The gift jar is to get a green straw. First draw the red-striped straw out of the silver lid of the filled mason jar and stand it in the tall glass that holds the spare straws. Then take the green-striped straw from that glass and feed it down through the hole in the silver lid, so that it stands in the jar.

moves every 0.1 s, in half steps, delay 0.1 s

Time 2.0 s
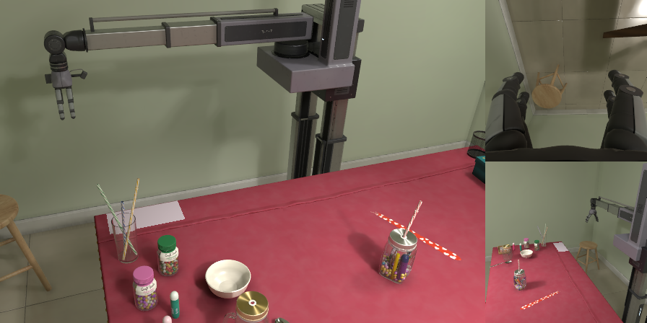C530 R340670633500600500535500406126t518426647i518574647m482574647r482426647e364608642

hold
R517500494499506503500t500506500i500494500m500494500r500506500
R545500482500514506500t500512500i500489500m500489500r500511500
R576498469499524509500i500489500m500489500r500511500
R602498457497532514500t500509499i500490499m500490499r500511499
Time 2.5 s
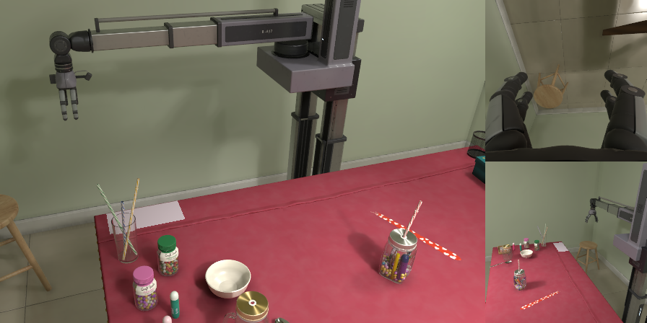C530 R347670631497600500529501404115t518435647i518566647m482566647r482434647e369608641

R616498450495536515500t500506500i500489500m500489500r500511500
R622496448493536515500t500505500i500489500m500489500r500511500
R618496445490534514500t500506500i500488500m500488500r500512500
R616496444490532512500t500507500i500489500m500489500r500511500
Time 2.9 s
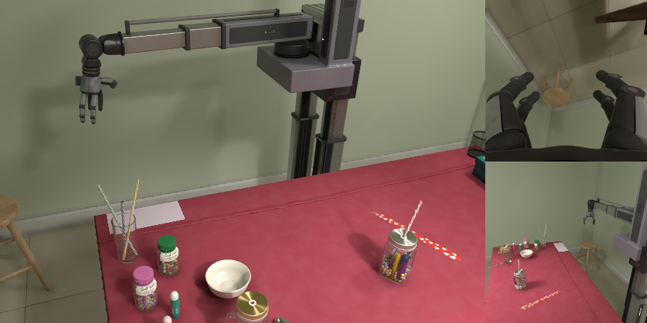C530 R370669620486599498503498400094t518443647i518553647m482553647r482447647e397608634

R616494444488530513500t500508500i500489500m500489500r500511500
R615494442487528511500t500508500i500488500m500488500r500512500
R613494442484526510500t500508500i500488500m500488500r500512500
R610492439484524508500t500509500i500488500m500488500r500511500
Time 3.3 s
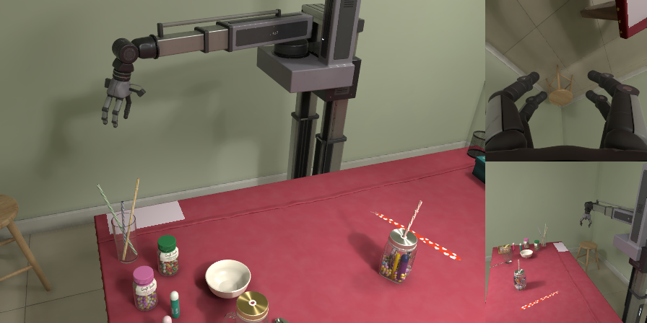C530 R395668608476597493482489402071t518452647i518540647m482540647r482461647e427608627

R614492438482522509500t500509500i500495500m500495500r500505500
R611492437481520507500t500510500i500496500m500496500r500504500
R609492438480520505500t500504500
R609490436480518505500t500510498i500482496m500482496r500518496
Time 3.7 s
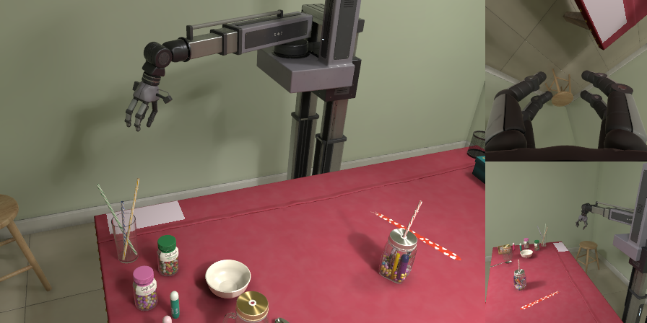C530 R419666594469594485468475409052t518464647i518532647m482532647r482468647e453608621

R609490438480514503500t500502500i500499500m500499500r500501500
R609490438479512501500t500505500
R609490436478512499500
R610490433478512499500
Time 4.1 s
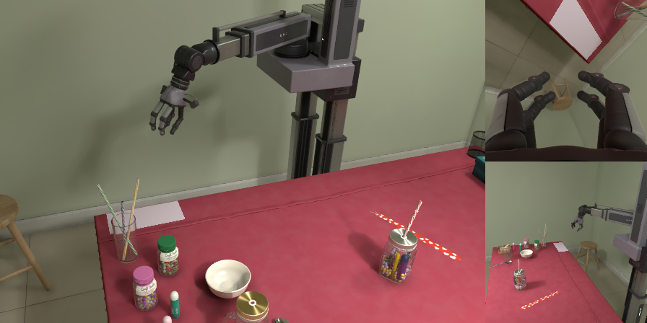C530 R442664580464590476459461417043t518469646i518528647m482528647r482472647e476608616

R607490436478510497500i500501500m500501500r500499500
R607488438479508495500
R611488437479506495500
R609488438479506495500
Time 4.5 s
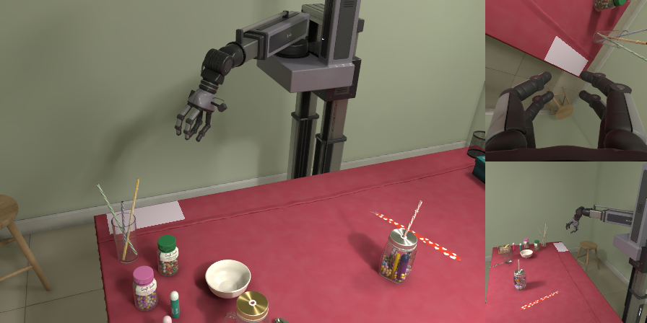C530 R465661567464586465452451427044t518470646i518530647m482530647r482470647e497608611

R609490438478506493500
R609490438478504491500
R612490439480504490500
R611488441481504490500
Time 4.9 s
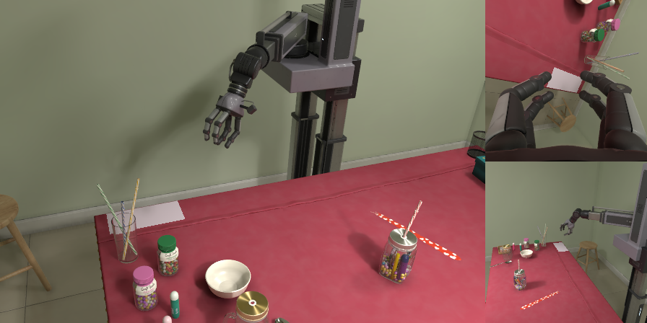C530 R489659553466582454446443438044t518470646i518530647m482530647r482470647e515608606

R611488441481502488500
R611488443480502486500
R614488444480502486500
R615486446482502485500
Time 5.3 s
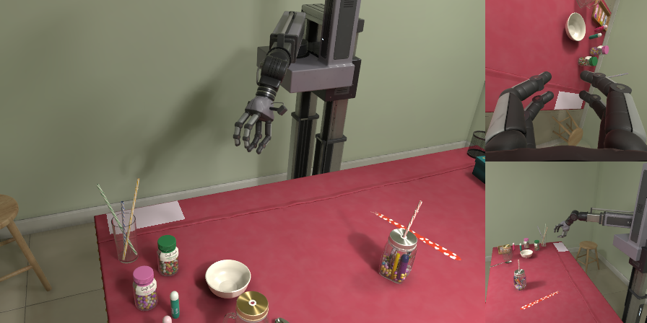C530 R513656540471578444440440448044t518470646i518530647m482530647r482470647e532608600

R613486447484502485500
R613486447483500483500
R613488449483500483500
R616488450484502480500
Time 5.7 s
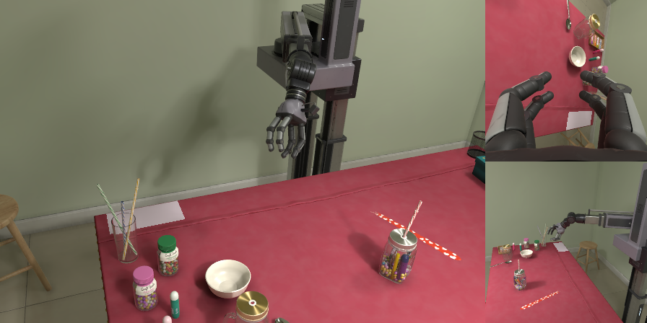C530 R537653529479573435432441456044t518470646i518530647m482530647r482470647e549608595

R615486453484502480500
R617484454486500479500
R617486454486500479500
R619486453488502479500
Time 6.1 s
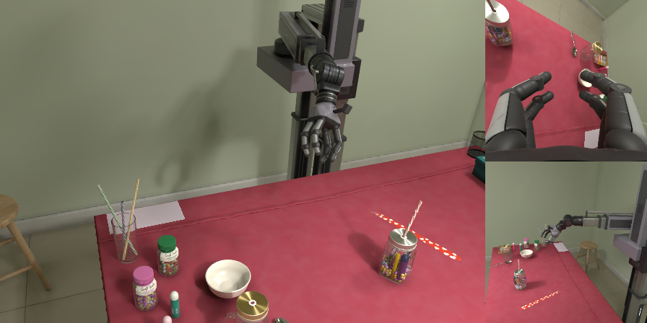C530 R562650519488568428424447463044t518470646i518530647m482530647r482470647e565608589

R620486455488502479500
R619484458487500477500
R617486460489500476500
R616486461491502476500
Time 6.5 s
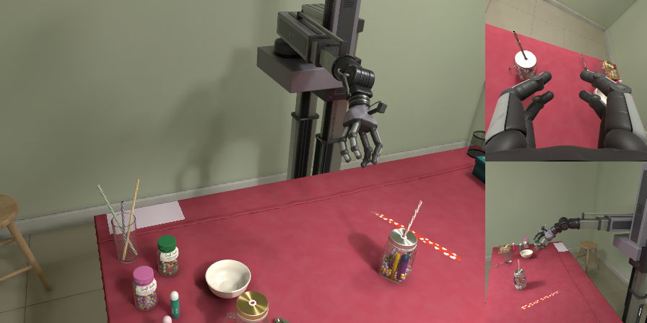C530 R588647509497563422415457468044t518470646i518530647m482530647r482470647e582608582

R620484461491502476500
R620482461491500476500
R601484468494500477500
R574488476496500482500
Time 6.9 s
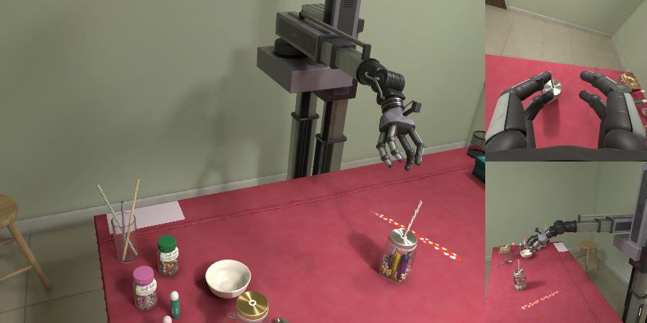C530 R613644501507557418409471472044t518470646i518530647m482530647r482470647e599608576

R544494486499500490500
R516498496499500496500
hold
hold
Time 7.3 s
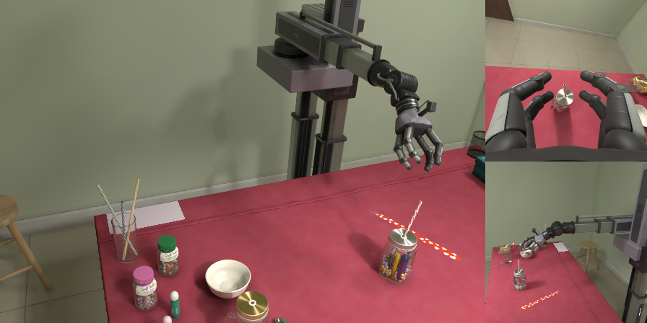C530 R621642498510556418407476473044t518470646i518530647m482530647r482470647e607608572

R500500500
R500504500
R500516500e500518500
R500534500e499532498
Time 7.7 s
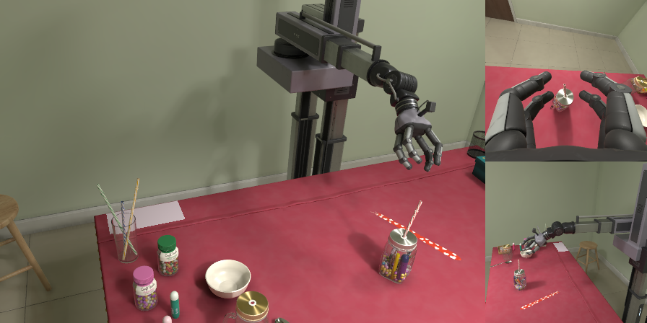C530 R621643498510556417407476473044t518470646i518530647m482530647r482470647e606608573

R499548498e499544498
R499558498e500548494
R500556500e501544496
R500552500e499546498
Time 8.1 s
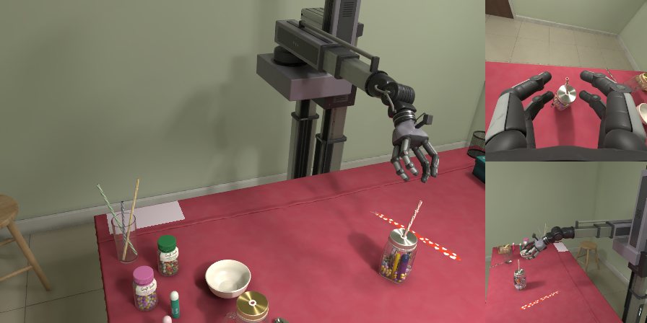C530 R621653498510557418407476472044t518470646i518530647m482530647r482470647e606617572

R500550500e500544500
R500552500e499544498
R500550500e500546500
R500536500e499544504
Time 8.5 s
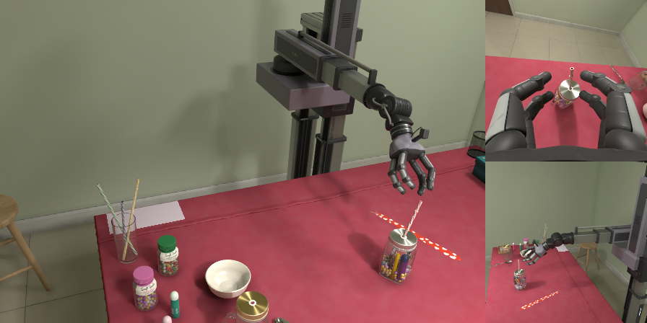C530 R621663498510557418407477472044t518470646i518530647m482530647r482470647e606627572

R501518502e499524504
hold
R500498500
hold
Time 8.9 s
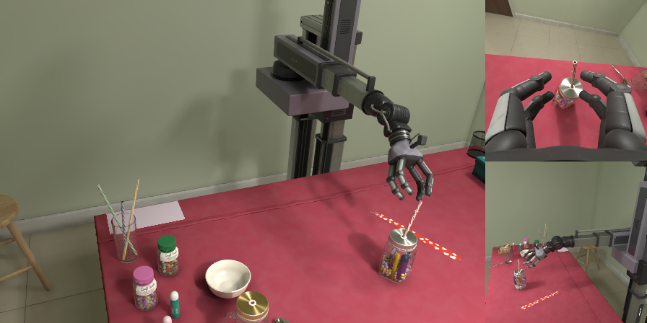C530 R621667498510555417407476473044t518470646i518530647m482530647r482470647e606632573

hold
R500498489t500501500i500498500m500498500r500502500
R499498479497500499500t500505500i500495500m500495500r500505500
R499496468
R499496462497500499500t500505500i500495500m500495500r500505500
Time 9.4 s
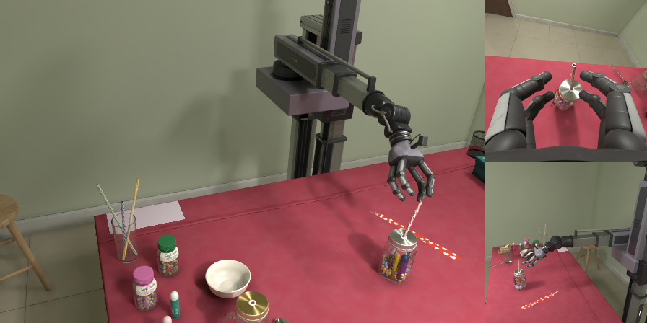C530 R621666496510555417407476473041t518471646i518528647m482528647r482472647e606632571

R499494456497500499500t500504500i500495500m500495500r500505500
R500494458497500499500t500504500i500495500m500495500r500505500
R499496468497500499500t500504500i500495500m500495500r500505500
R500496477t500504500i500495500m500495500r500505500
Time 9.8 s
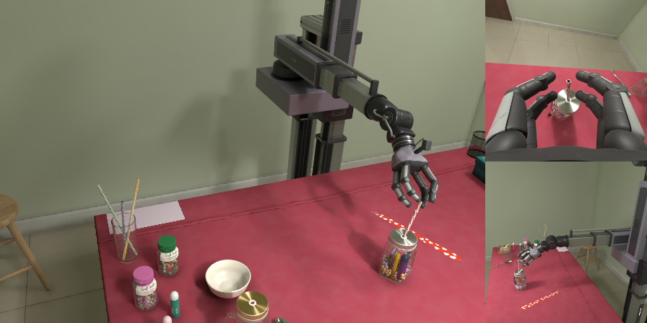C530 R621665488511553416407477473029t518477646i518522647m482522647r482478647e606632563

R500498487t500504500i500495500m500495500r500505500
Rt500504500i500495500m500495500r500505500
Rt500504500i500495500m500495500r500505500
Rt500504500i500495500m500495500r500505500
